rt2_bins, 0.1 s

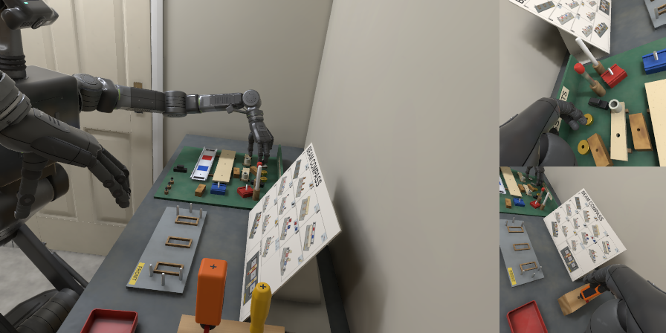R 521 -342 327, 0 0 -100, 63 78 0, 96, tips 15 -12 123, 21 106 124, 4 106 125, -13 107 122, -28 104 102. L 559 491 75, 0 0 -100, -73 69 0, 67, tips 15 -6 124, 24 -87 126, 6 -88 125, -10 -40 66, -21 -39 60. Base. Camera 846 -651 593, -23 87 -43, 94 31 11

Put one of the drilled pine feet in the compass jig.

0 128 128 128 128 128 128 0 128 128 128 128 128 128 128 128 128 128 128 128 128 128 128 129 128 121 128 128 128 77 128 128 128 128 128 128 128 128 128 128 128 128 128 128 128 128 128 128
